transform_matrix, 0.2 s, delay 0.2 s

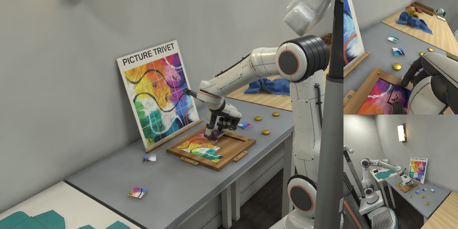R 606 -160 844, 26 3 -96, 17 -99 1, 25, tips 24 34 155, 24 96 157, 9 64 89, -14 61 79, -32 60 72. Base. Camera -380 777 1528, 74 -54 -40, -62 -78 -8
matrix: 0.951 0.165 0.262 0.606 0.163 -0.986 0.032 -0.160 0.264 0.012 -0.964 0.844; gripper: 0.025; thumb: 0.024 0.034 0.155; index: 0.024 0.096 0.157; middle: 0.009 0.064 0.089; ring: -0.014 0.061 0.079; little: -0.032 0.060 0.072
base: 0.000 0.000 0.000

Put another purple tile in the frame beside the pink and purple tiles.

matrix: 0.951 0.165 0.262 0.604 0.163 -0.986 0.032 -0.160 0.264 0.012 -0.964 0.843; gripper: 0.010; thumb: 0.025 0.042 0.153; index: 0.025 0.087 0.153; ring: -0.014 0.061 0.080; little: -0.031 0.060 0.072
